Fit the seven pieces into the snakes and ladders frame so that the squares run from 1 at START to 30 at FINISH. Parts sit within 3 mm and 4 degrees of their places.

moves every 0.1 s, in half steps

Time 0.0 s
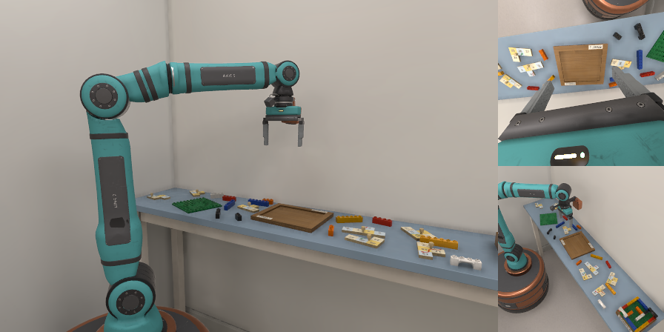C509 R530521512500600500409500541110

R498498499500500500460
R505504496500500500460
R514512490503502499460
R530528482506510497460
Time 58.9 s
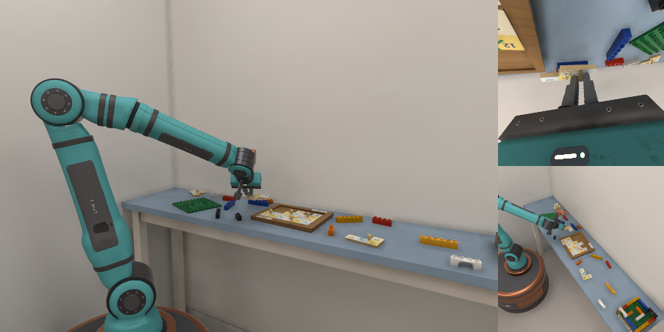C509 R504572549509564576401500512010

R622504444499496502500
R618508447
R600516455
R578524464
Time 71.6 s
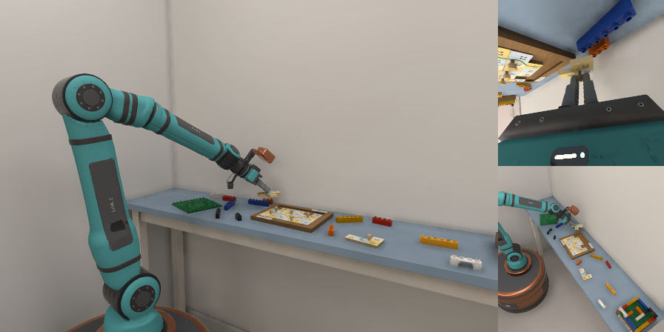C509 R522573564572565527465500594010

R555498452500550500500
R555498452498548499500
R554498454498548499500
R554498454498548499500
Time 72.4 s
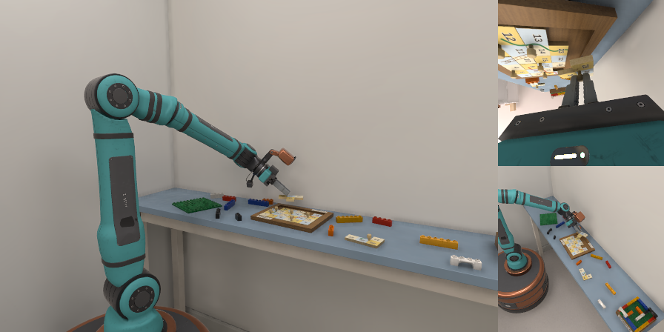C509 R542573548575564483522500598010

R549500453499548502500
R554504449497548501500
R559508447497544501500
R560516450498532499500
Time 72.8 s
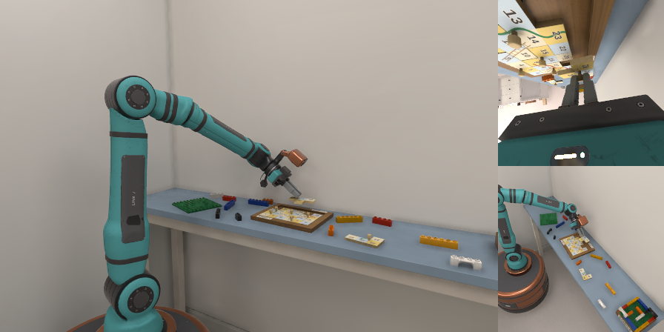C509 R552573540567564463549500587010

R551524459500520500500
R533528472
R514528487
R502522496
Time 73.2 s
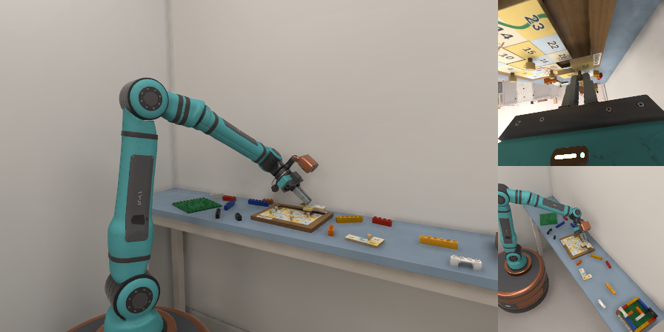C509 R559578535563564457556500583010

R498516499
hold
hold
hold
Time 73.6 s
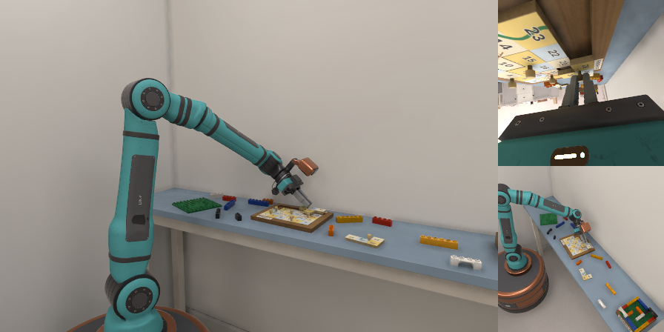C509 R559581535563564457556500583010

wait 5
R496498500
R495500502
R496502500
R497504501
R498506499
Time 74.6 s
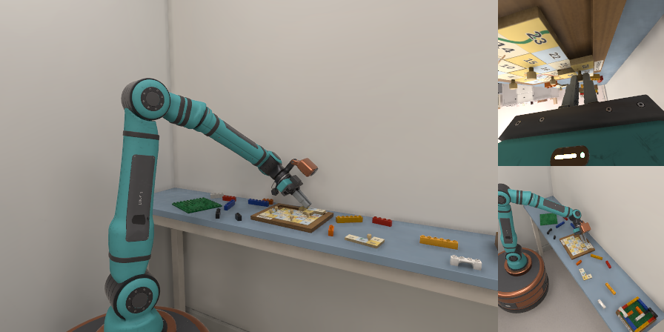C509 R559581535563564457556500583010

R498508499
R498508499
R498506499
R498504499
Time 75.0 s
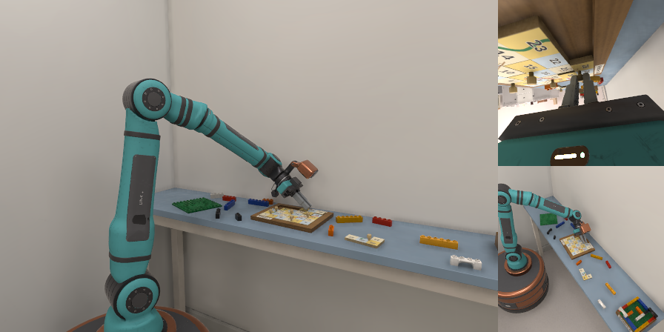C509 R559583535563564457556501583010

R498502499
hold
hold
R498498499500500500520
